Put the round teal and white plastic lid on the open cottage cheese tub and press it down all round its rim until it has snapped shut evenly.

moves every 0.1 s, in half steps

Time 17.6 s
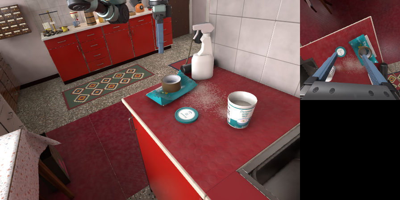C535 R502558413493599492494507600080e434507434

hold
R509514495501500498500
R521534488502500493494
R535556477502498487500
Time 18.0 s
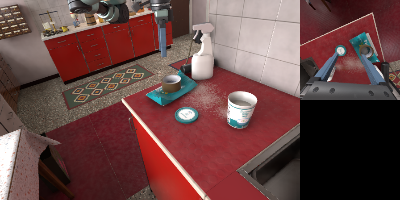C535 R505563411497600493495506600074e434509432

R546572472504498484496
R553582468503500482500e515554481
R555586467503500480496e514556483
R555586467503498480500e516562485
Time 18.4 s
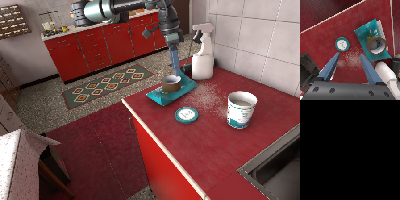C535 R517581404510599497494504600066e438521428

R555584467503498480495e518560489
R555584467503498480500
R553586466504500478500
R551586468505500480500
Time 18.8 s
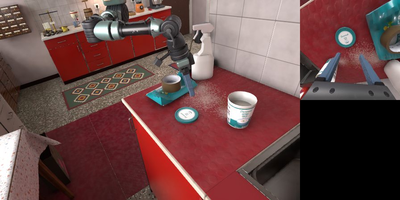C535 R528600397525597501494501600061e443536426

R547584470503498482500
R541574476502498485500e524550503
R530558483501500487500e518536503
R518534489500500492500
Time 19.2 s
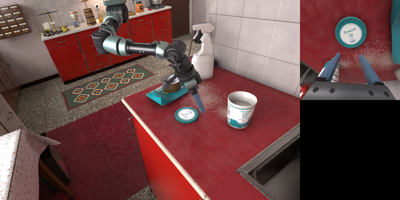C535 R536615392534594503493500600061e448547426

hold
R501500498
hold
hold
R500510500
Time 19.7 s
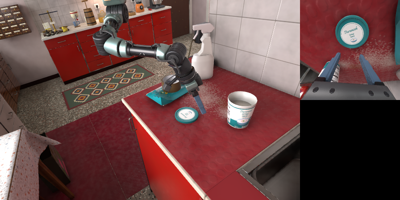C535 R537616392535594502493500600061e449549427

R498526499
R493532498
R487526498
R478514496
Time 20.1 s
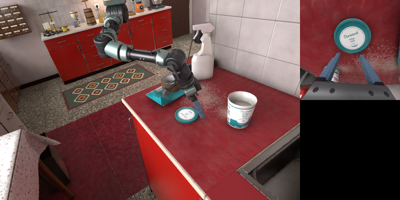C535 R535621391535594502493500600061e448552427

R472506498
R461502495
R447500490e456496506
R438500487e452494508
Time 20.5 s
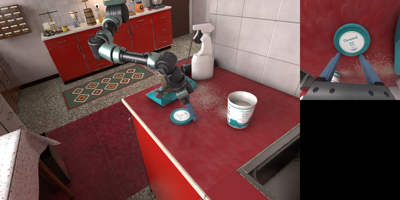C535 R527622390535594502493500600061e441552428

R433500486e451498510
R432500487e451500512
R432500487
R433500486
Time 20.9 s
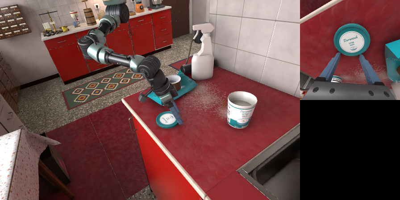C535 R512622387535594502493500600061e430552431

R436500487
R443500490501500502500
R455500490
R466500491
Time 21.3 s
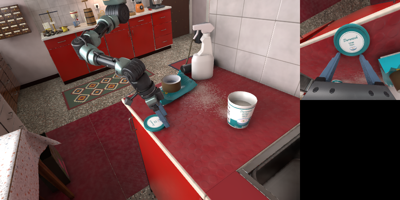C535 R500622384534594502493500600061e423553434

R471502494e483494507
R480502497
hold
hold
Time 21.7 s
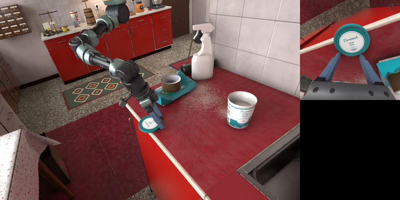C535 R495622384534594502493500600061e421552435

R500498500500502500500
R504486499505504496500
R506472498510508491500
R504470501517514487500
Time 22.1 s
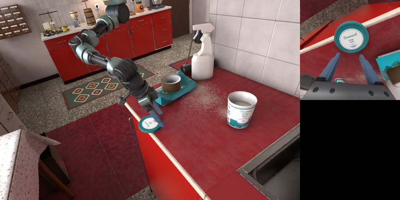C535 R496618384539592506497495600061e421552435

R498474501522520483497
R490480501524520481500
R486482502525520480497
R484486503525520480500
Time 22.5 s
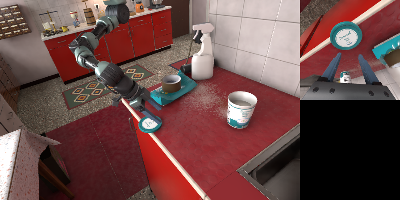C535 R494614384553584515511476596055e419555436

R480490502524520483496
R475494501524520483500e485516515
R473498501524520481496e484518517
R471500502524522481500e485522519
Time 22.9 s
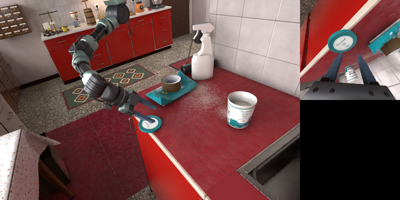C535 R489613384567572520520457588047e416559440

R470500503524520481496e489524518
R470502503524520481500e490526517
R470502503524520483497e490524517
R470500503526520482500e492522517
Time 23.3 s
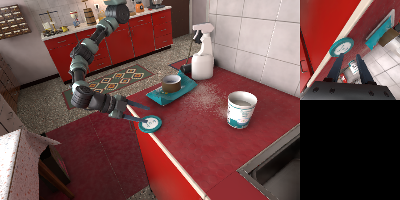C535 R482613385579558520526438574040e413564444

R470500503525520480496e493520519
R470502503524520481500
R470502503524520483496
R470500503524520483500
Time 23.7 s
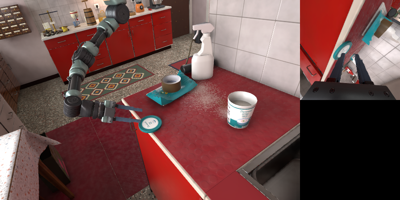C535 R475613385589542516526422557032e412569447

R471502502524520481496
R476504503524520481500
R478506502524520481500
R480508502524520481500
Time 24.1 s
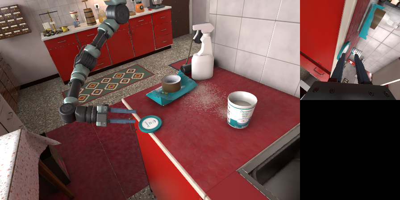C535 R470614386596526508521410538028e411575452

R484512501524520483500
R490518501524520483500
R494524500524520481497
R498528499524520481500
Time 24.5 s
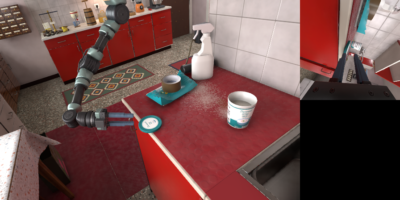C535 R467618386599511497512402518025e413581456

R504528499524520483500
R510520499524520483500
R514514498522518483500
R510508497514512490500
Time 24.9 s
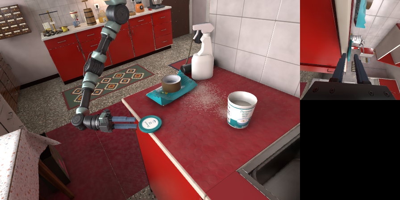C535 R470622385599500484501400500025e415588462

hold
hold
R508500500500500500497
R514500498
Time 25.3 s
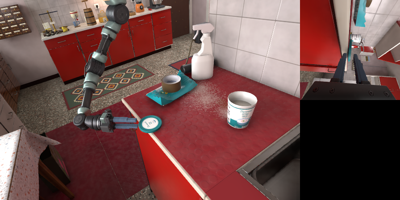C535 R471622385598500483500400500022e416589463

R515502496500500500497
R515502494
R510500497
hold
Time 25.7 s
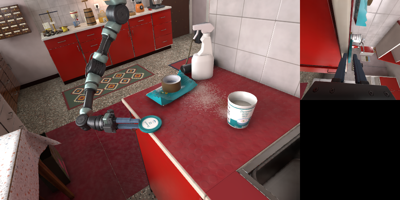C535 R473622384598500483500400500019e417589463

hold
R500500500500500500497
hold
R500500500500500500497
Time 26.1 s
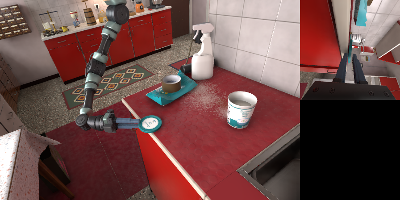C535 R473622384598500483500400500013e417589463

hold
R498500501500500500497
hold
R499500498500500500497
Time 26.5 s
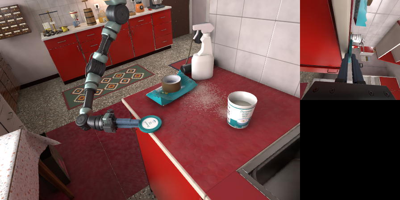C535 R473622384598500483500400500009e417589463

hold
R500500500
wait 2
R506480500
R516460497e482498516
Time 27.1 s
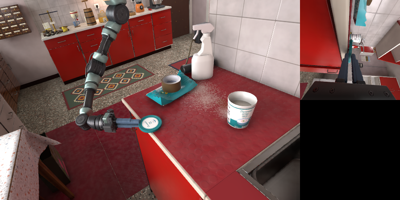C535 R474621384598500483500400500009e416589464

R538450495e484498515
R558444493
R571438494
R575436493
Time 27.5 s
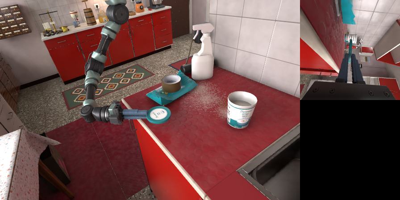C535 R485609383599500483500400500009e414590467

R574436491
R574436491e501490481
R579440492e503486474
R583448493e512488469
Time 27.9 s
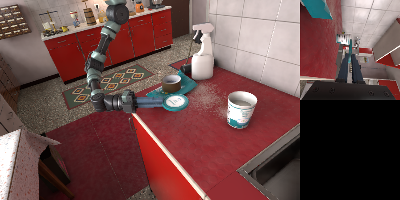C535 R502595381599500483500400499009e415588463

R589460491e522490467
R593472490e533492461
R595488489e541496461
R597498489e550498463
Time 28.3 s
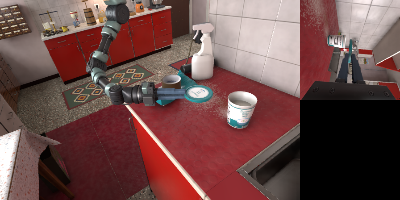C535 R522588379599500483500400500009e421586455

R597504489e556496463
R597506489
R595506489
R589506491
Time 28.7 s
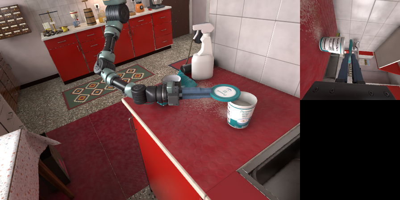C535 R544589377599500483500400499009e435585447

R569506493
R546504493
R522502496
hold
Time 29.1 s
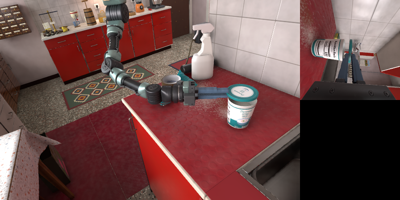C535 R555590376599500483500400500009e444584444

R500500500
hold
R500502500
R500510500
R500518500
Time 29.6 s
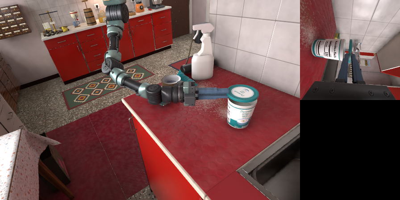C535 R555591376598500483500400500009e444584444

R500520500
R500518500
R501516502e502500499
R500514500500500500511
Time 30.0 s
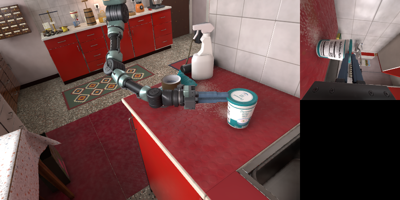C535 R555595376598500483500400499009e445585445

hold
R500502500
hold
hold
R496500501
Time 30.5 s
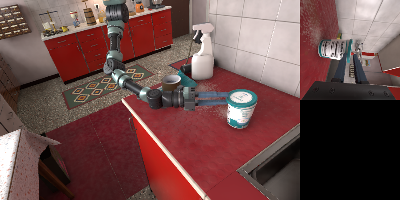C535 R555596376598500483500400500020e445585445

R492500502
R488502503
R486500502
R488490501
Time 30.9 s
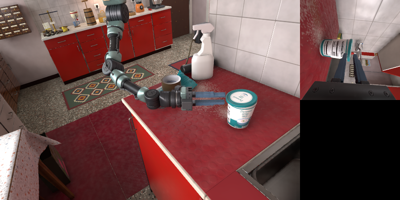C535 R552596376598500483500400499020e443586446

R494482502
R504484499
R510492497
R512496499
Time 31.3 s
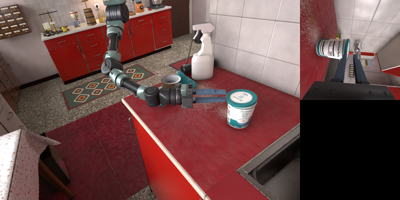C535 R553593376598500483500400500020e443585445

R508500498
R508500498
hold
R498500501
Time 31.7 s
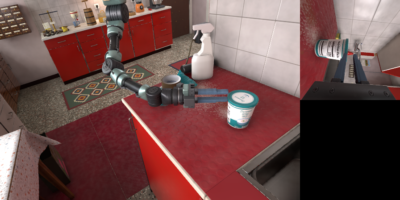C535 R555593376598500483500400500020e444585445

R490500501
R492500502
hold
hold
hold
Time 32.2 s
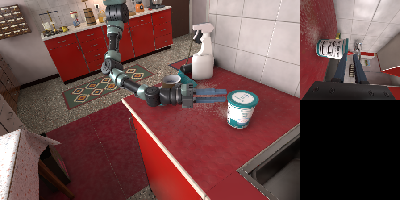C535 R553593376598500483500400500020e443585445

R500494500495490512504
R504488499493480525507
R506484498490478530500
R506486500489478528503
